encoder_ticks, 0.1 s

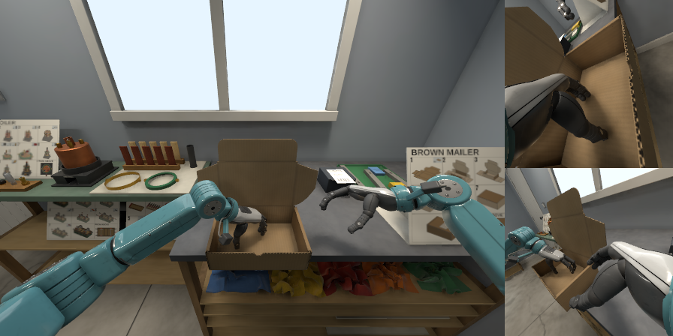R joints 52 46 -15 90 105 -77 15, 544 -224 937, -33 77 -55, 92 40 1, 76, tips 15 1 124, 21 92 125, 4 93 125. L joints 74 21 -60 93 58 -70 4, 570 7 817, 1 0 -100, -57 82 -1, 76, tips 14 -1 124, 21 -92 125, 4 -93 125. Torso joints 180. Base. Head 0 29. Camera 214 0 1260, 88 0 -48, 0 -100 0
2636,2576,1876,3077,3246,1168,2224,76,15,1,124,21,92,125,4,93,125,2886,2283,1366,3105,2705,1251,2098,76,14,-1,124,21,-92,125,4,-93,125,180,0,0,2048,2048,2374

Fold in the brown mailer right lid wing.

2501,2569,1966,3127,3285,1297,2285,76,15,1,124,21,92,125,4,93,125,2871,2286,1360,3098,2702,1262,2092,82,18,1,124,21,-92,125,3,-98,125,179,0,0,2048,2048,2375
